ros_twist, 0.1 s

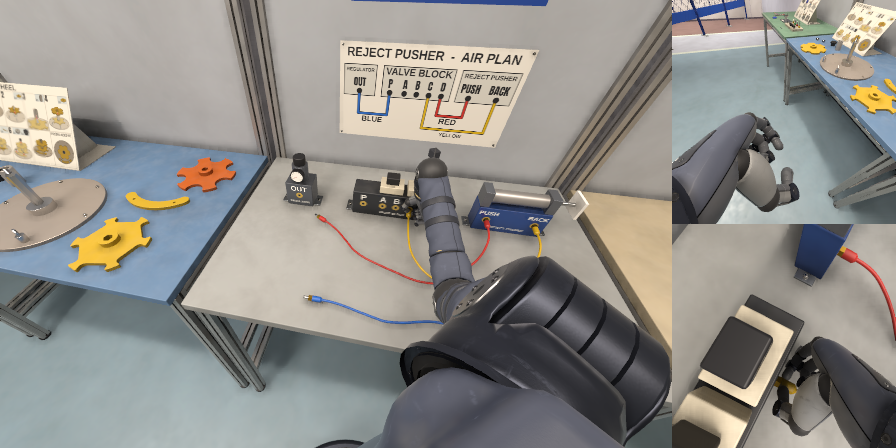R 429 -647 38, 61 11 -78, -64 -52 -57, 2, tips 17 34 107, 18 57 108, 7 45 63, -10 44 55, -22 42 50. L 438 383 238, 28 -52 -81, -82 -57 8, 14, tips 17 -26 107, 17 -68 108, 7 -43 74, -10 -40 66, -21 -39 60. Base. Head -42 45. Camera 111 -56 635, 52 -47 -71, -67 -74 0

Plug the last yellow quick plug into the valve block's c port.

right_twist: {linear: {x: 0.004, y: -0.003, z: 0.001}, angular: {x: 0.00, y: 0.00, z: 0.00}}
right_gripper: {position: 0.003}
right_thumb: {thumb_x: -0.005, thumb_y: -0.036, thumb_z: 0.016}
right_index: {index_x: -0.006, index_y: 0.035, index_z: 0.016}
right_middle: {middle_x: 0.000, middle_y: 0.000, middle_z: 0.000}
right_ring: {ring_x: 0.000, ring_y: 0.000, ring_z: 0.000}
right_little: {little_x: 0.000, little_y: 0.000, little_z: 0.000}
left_twist: {linear: {x: 0.000, y: 0.000, z: 0.000}, angular: {x: 0.00, y: 0.00, z: 0.00}}
left_gripper: {position: 0.015}
left_thumb: {thumb_x: 0.000, thumb_y: 0.000, thumb_z: 0.000}
left_index: {index_x: 0.000, index_y: 0.000, index_z: 0.000}
left_middle: {middle_x: 0.000, middle_y: 0.000, middle_z: 0.000}
left_ring: {ring_x: 0.000, ring_y: 0.000, ring_z: 0.000}
left_little: {little_x: 0.000, little_y: 0.000, little_z: 0.000}
cmd_vel: {linear: {x: 0.000, y: 0.000}, angular: {z: 0.00}}
head: {pan: 0.00, tilt: 0.00}
